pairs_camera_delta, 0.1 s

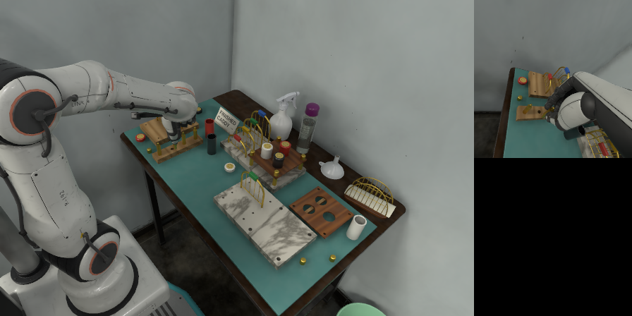R -213 -72 1078, -9 66 75, -15 -75 64, 1, tips 21 54 176, 35 78 179, 9 76 177, -14 61 79, -31 60 72. Base. Camera 808, 5 -73 -69

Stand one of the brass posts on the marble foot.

position x=+29 y=+21 z=-30 rotation rx=-0.2 ry=-0.1 rz=+0.0 grip=-1 thumb thumb_x=+3 thumb_y=+12 thumb_z=-4 index index_x=-2 index_y=-9 index_z=-3 middle middle_x=+0 middle_y=-3 middle_z=-1 ring ring_x=+0 ring_y=+0 ring_z=+0 little little_x=+1 little_y=+0 little_z=+0 | base forward=+0 left=+0 turn_left=+0.0
